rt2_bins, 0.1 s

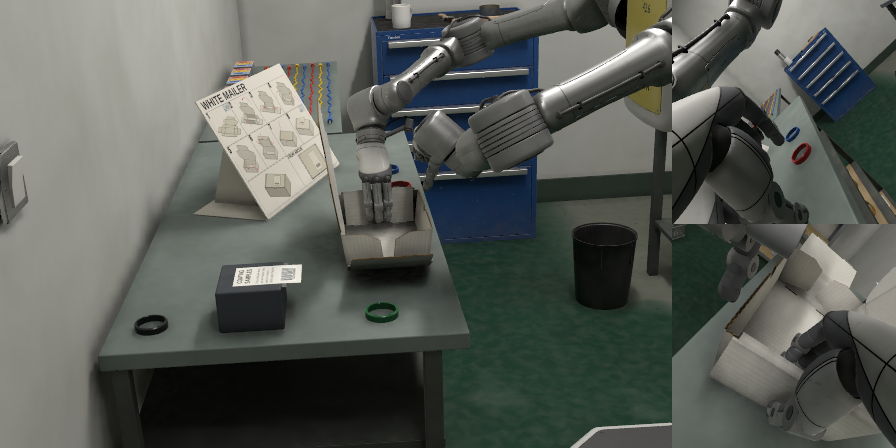R 619 -125 908, 0 0 -100, 1 100 0, 25, tips 16 33 133, 25 73 135, 7 74 135, -11 74 132. L 517 -145 990, 13 -48 -87, 8 88 -47, 46, tips 12 -8 134, 16 -93 135, 7 -47 81, -11 -44 71. Base. Camera 686 1708 1580, 2 -94 -35, -100 1 -6

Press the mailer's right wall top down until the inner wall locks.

0 128 128 128 128 128 128 232 128 128 128 128 128 128 128 128 128 128 128 128 128 129 120 128 128 128 144 128 128 128 128 128 128 128 128 128 128 128 128 128 128 128
